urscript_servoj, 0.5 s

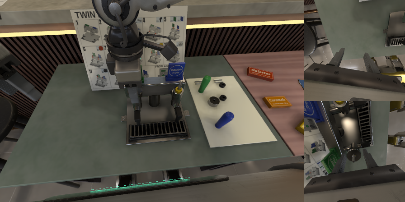R joints 117 11 -107 108 -67 72 0, 338 18 162, 0 0 -100, -100 0 0, 51. L joints 95 72 -73 128 -75 106 -142, 321 274 210, 0 0 -100, -35 -94 0, 59. Torso joints 333. Base. Head -6 55. Camera 112 -8 429, 57 -6 -82, -10 -99 0
servoj([2.0470, 0.1855, -1.8641, 1.8783, -1.1656, 1.2620, -0.0073]) # right
rq_move(136) # right
servoj([1.6569, 1.2519, -1.2801, 2.2319, -1.3116, 1.8445, -2.4736]) # left
rq_move(117) # left
set_torso([0.333])
set_base([0.000, 0.000, 0.0000])
set_head([-0.1049, 0.9611])

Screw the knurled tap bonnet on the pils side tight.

servoj([1.9352, 0.2130, -1.7540, 1.8783, -1.2576, 1.3720, -1.0672]) # right
servoj([1.6588, 1.2511, -1.2788, 2.2308, -1.3092, 1.8467, -2.4732]) # left
set_torso([0.332])
set_head([-0.1076, 0.9597])
